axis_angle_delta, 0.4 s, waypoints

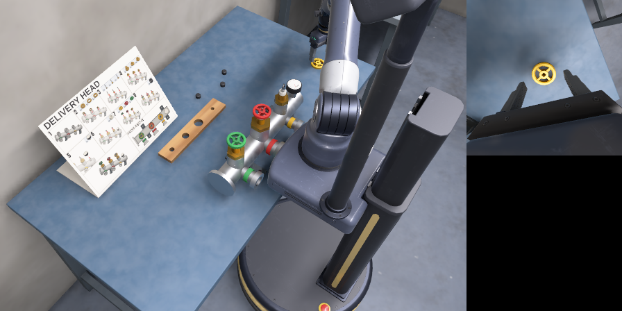R 335 -494 854, 0 1 -100, -31 -95 -1, 78. Base. Camera -166 812 2026, 33 -48 -81, -81 -59 2

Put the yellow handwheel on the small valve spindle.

position: 0.0 0.4 -3.9; rotation: -0.35 0.66 0.66 0.5
base: 0.0 0.0 0.0
